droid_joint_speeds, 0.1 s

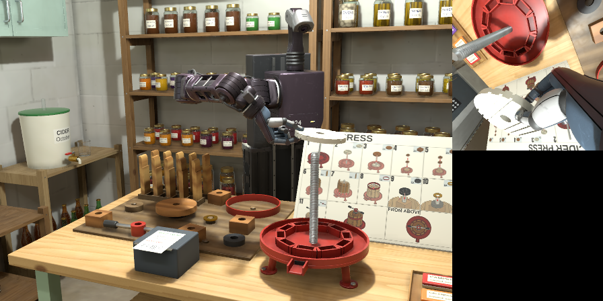R joints 109 63 -105 82 137 -64 123, 560 -228 300, 39 92 -9, -5 -8 -100, 2, tips 13 29 104, 14 49 105, 6 38 53, -8 35 47, -18 35 43. Torso joints 640. Base. Camera 1653 -746 526, -94 28 -22, 29 96 -2

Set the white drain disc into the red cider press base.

[0.10, -0.21, -0.40, -0.55, 0.24, 0.63, 0.21, 1.00, 0.000, 0.000, 0.000, 0.000, 0.000, 0.000, 0.000, 0.000, 0.000, 0.000, 0.000, 0.000, 0.000, 0.000, 0.000, -0.002, 0.000, 0.000, 0.00]
